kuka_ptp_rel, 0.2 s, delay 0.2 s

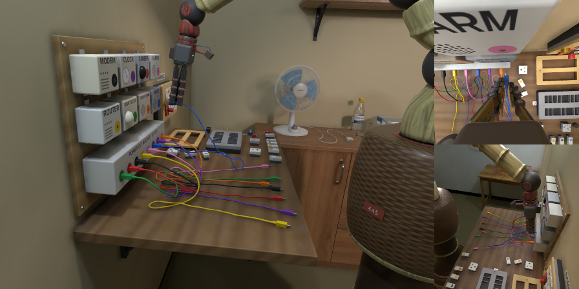R joints 43 34 19 66 3 51 -16, 602 -509 244, 15 -8 -98, -48 -88 0, 11. Torso joints 316. Base. Camera 859 451 405, -38 -87 -31, -92 38 4

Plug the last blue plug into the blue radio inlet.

PTP_REL {A1 0.02, A2 0.15, A3 -0.03, A4 -0.17, A5 0.02, A6 0.08, A7 -0.02}
GRIP(0.0)
